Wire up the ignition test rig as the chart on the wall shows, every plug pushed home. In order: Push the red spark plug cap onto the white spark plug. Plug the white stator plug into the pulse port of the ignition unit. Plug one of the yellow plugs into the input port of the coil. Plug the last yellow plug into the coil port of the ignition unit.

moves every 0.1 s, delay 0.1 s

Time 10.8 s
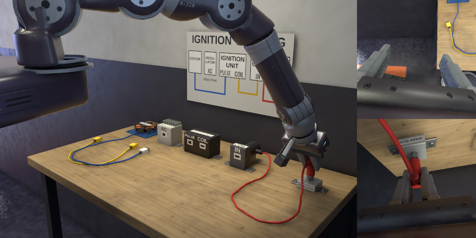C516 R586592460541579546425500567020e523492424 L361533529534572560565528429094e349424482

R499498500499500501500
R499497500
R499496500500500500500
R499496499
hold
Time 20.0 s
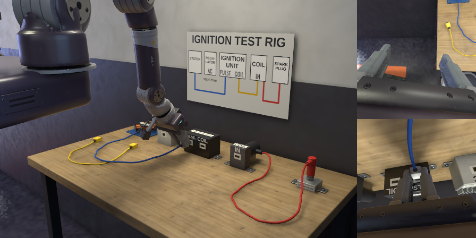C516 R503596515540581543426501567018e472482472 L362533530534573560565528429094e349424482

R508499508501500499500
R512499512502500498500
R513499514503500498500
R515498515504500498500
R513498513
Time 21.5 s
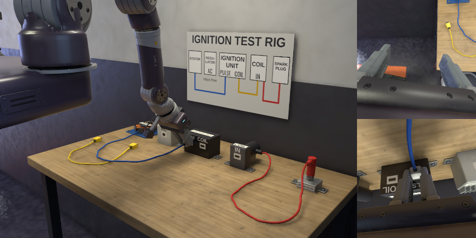C516 R505596517540581543426501567018e473482473 L362533530534573560565528429094e349424482

hold
hold
hold
R499497498
R493488493
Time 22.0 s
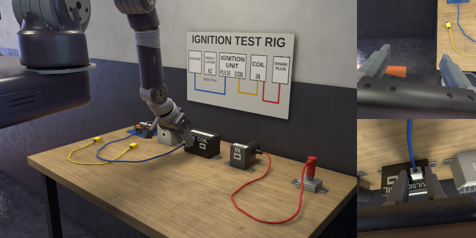C516 R504596517540581543426501567032e473482473 L362533530534573560565528429094e349424482

R483478490500499500503
R467479495500497500500
R454486505500495500503
R448495514500493500500
R448501520500492500500
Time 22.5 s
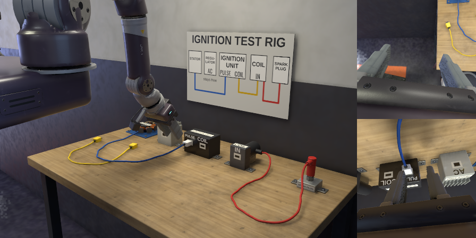C516 R489588516538581545423501563038e461474474 L362533530534573560565528429094e349424482

R448505523500492500500
R450506522501492501500
R453507520501492501500
R458508518501492500500
R470511512500491500500
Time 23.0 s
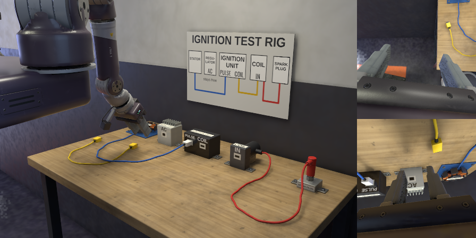C516 R466590527532581550415501553038e446477478 L362533530534573560565528429094e349424482

R482511507500492501500
R493507502500495501500
R498502500
hold
hold
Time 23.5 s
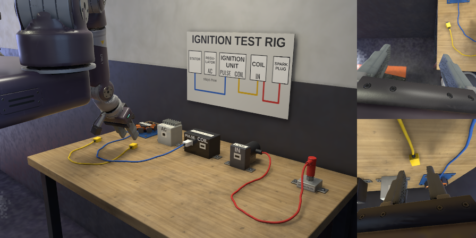C516 R457595531527581553410501544038e442482479 L362533530534573560565528429094e349424481

R503510503501500500497
R505520506501499500492
R505522505
R503517502
R501509500
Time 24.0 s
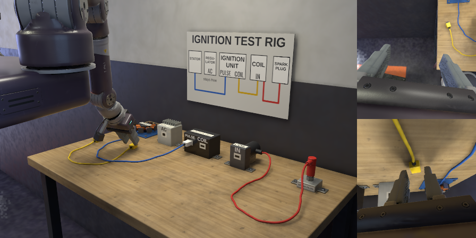C516 R458601533526580553410501543030e443489480 L362533530534573560565528429094e349424482

hold
hold
R500499498500500500469
hold
hold
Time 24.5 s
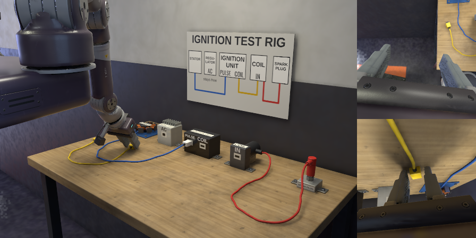C516 R458604533526580553410501543019e443491480 L362533530534573560565528429094e349424482

hold
hold
hold
R502484498500501500500
R505469495
R518465486500503500500
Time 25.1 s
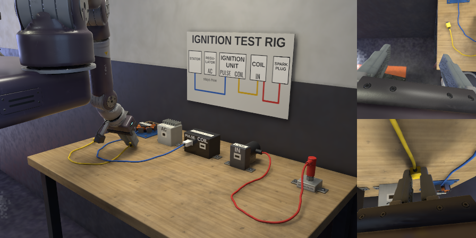C516 R458600533527580553410500544018e443489480 L362533530534573560565528429094e349424482

R533471476500504499500
R543481469500504499500
R547489466500504500500
R548494465500505500500
R547496465500505499500
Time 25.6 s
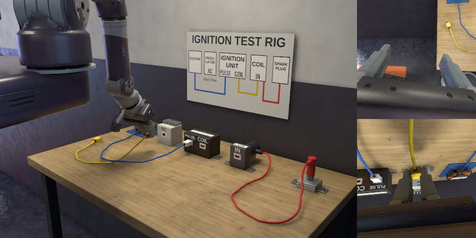C516 R477589519529581551413500549018e455475475 L362533530534573560565528429094e349424482

R547497465500504499500
R547498465500504499500
R547499465500505500500
R547500465500505500500
R547500465500505499500
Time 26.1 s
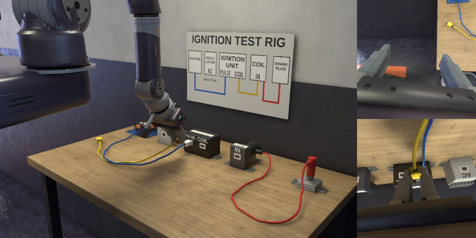C516 R502588502533580549417500556018e475473466 L362533530534573560565528429094e349424482

R546501466500504499500
R547501466500504500500
R547503468500505500500
R544506472500505499500
R538510480499504499500
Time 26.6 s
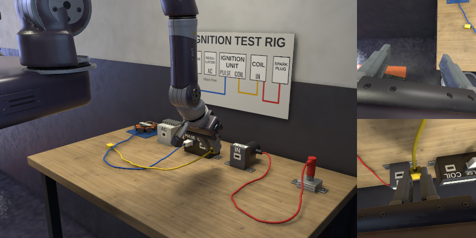C516 R527590485537580547422500562018e495474451 L362533530534573560565528429094e349424482

R527513491499504499500
R515514501500504500500
R505508504500503500500
hold
R499499500
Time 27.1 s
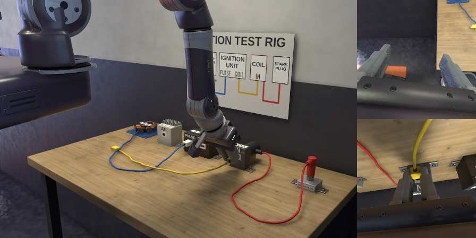C516 R537596482540581544426500567018e501482447 L362533530534573560565528429094e349424482

hold
hold
R500499501
R500498503
R501498504
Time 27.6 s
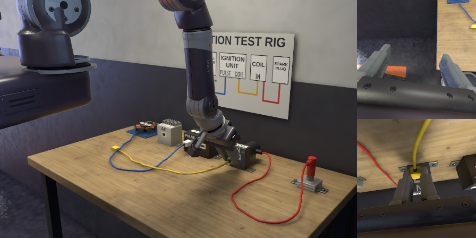C516 R537596483540581544426500567018e501482448 L362533530534573560565528429094e349424482

R503499504
R505499505
R506499506
R508499508501500500500
R511499511502500499500
